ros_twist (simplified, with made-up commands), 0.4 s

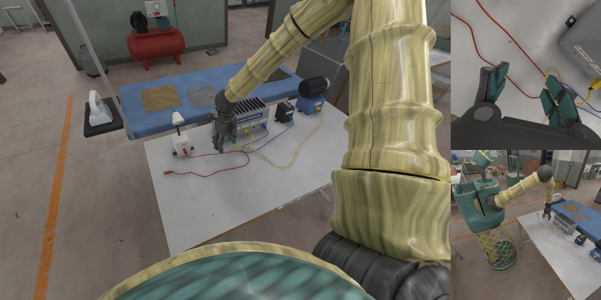R 682 -304 114, 4 1 -100, 36 -93 0, 72. Base. Head -26 47. Camera 122 -36 737, 61 -30 -73, -44 -90 0

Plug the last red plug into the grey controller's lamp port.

twist: {linear: {x: -0.014, y: 0.232, z: -0.031}, angular: {x: 0.00, y: 0.00, z: 0.76}}
gripper: {position: 0.072}
cmd_vel: {linear: {x: 0.000, y: 0.000}, angular: {z: 0.000}}
head: {pan: 0.00, tilt: 0.00}
